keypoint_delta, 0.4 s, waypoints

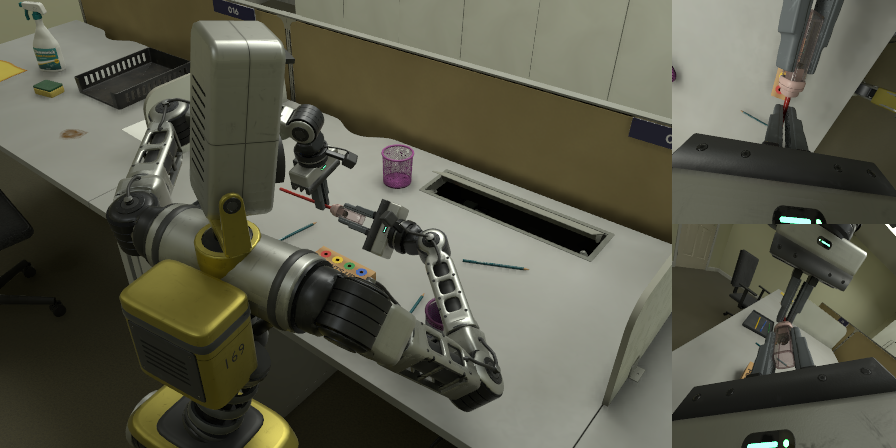R -5 832 1162, -81 0 59, 40 -73 55, 21. L -60 824 1201, 10 99 14, -58 17 -80, 5. Base. Camera 1053, -2 59 80, 100 4 0

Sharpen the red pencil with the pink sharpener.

R495500504518503524482498475 L500500500503499504497501495
